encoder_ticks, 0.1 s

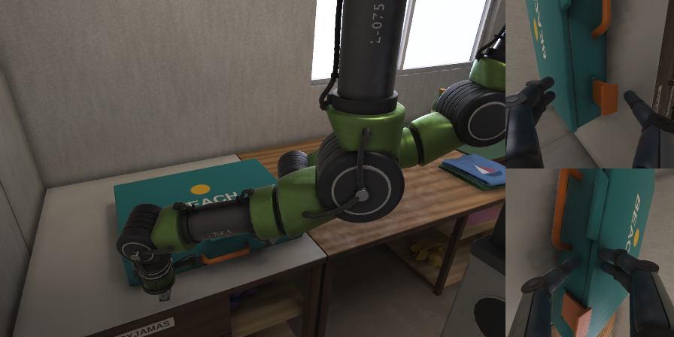R joints -61 10 64 -7 -66 42, 400 196 94, 71 28 -64, 60 23 77, 30, tips 0 -24 146, 12 23 146, -12 23 146. L joints 56 -10 83 13 -69 -75, 374 423 84, 77 -21 -60, -58 15 -80, 102, tips 0 61 146, 12 -59 147, -12 -59 147. Torso joints 845. Base. Camera -229 485 620, 80 -38 -46, -43 -90 -1
1351,2161,2773,1970,1299,2527,30,0,-24,146,12,23,146,-12,23,146,2682,1931,2996,2200,1260,1195,102,0,61,146,12,-59,147,-12,-59,147,845,0,0,2048

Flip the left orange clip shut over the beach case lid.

1350,2167,2757,1970,1309,2529,30,0,-24,146,12,23,146,-12,23,146,2666,1944,2981,2204,1265,1208,103,0,60,146,12,-59,147,-12,-59,147,845,0,0,2048
